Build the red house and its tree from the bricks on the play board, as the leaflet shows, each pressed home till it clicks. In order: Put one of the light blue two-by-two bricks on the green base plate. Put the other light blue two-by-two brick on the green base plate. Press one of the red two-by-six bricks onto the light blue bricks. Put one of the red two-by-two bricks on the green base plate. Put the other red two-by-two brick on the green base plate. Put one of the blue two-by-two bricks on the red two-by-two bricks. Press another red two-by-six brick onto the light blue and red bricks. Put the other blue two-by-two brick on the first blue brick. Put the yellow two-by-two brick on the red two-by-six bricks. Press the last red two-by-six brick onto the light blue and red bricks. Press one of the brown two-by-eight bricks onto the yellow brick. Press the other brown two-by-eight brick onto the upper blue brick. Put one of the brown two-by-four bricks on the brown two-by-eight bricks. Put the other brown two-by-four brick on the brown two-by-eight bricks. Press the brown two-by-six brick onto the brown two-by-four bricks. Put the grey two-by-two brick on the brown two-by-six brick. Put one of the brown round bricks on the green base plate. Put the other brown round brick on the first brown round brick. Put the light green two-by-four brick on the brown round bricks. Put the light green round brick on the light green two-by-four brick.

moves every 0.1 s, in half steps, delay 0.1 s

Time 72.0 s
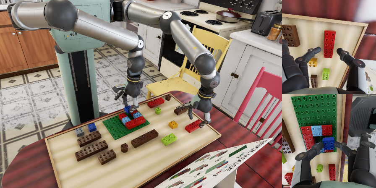C536 R495645418490599493443500582025t500477644i523588641m500520646r477588641e439539406 L576648405500600500558500419043t500531645i523398629m500471647r477397629e536555466

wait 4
R497504497
R498510494500502500500
R498510494500504500500
R497508499
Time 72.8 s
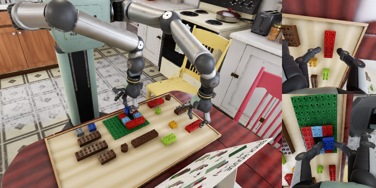C536 R495646417490599493444500583025t500477644i523588641m500520646r477588641e439541406 L576648405500600500558500419043t500531645i523398629m500471647r477397629e536555466

R496506501
R497504503 L495496504
R499502503
R501500504
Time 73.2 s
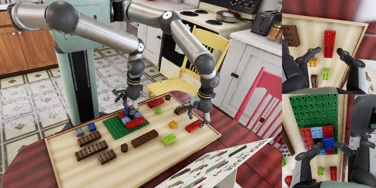C536 R495648417490599493444500583025t500477644i523588641m500520646r477588641e439542406 L576648405500600500558500419043t500531645i523398629m500471647r477397629e536555466

hold
R499500503
R498504501
R496508501501500497500
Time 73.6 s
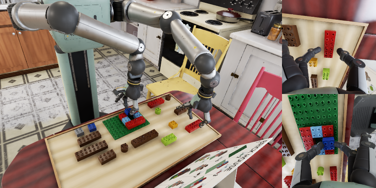C536 R495648418490599493444500583025t500477644i523588641m500520646r477588641e440542406 L576648405500600500558500419043t500531645i523398629m500471647r477397629e536555466

R496508499505500490500
R494506500509500484500
R492506496508500487500
R495508498506500492500
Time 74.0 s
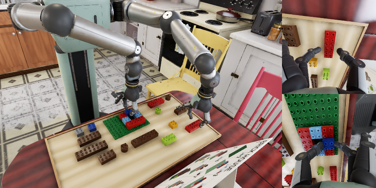C536 R495650417497600498444501583025t500477644i523588641m500520646r477588641e434543400 L576648405500600500558500419043t500531645i523398629m500471647r477397629e536555466

R496508501504500494500
R496508501
R496508501
R498510501
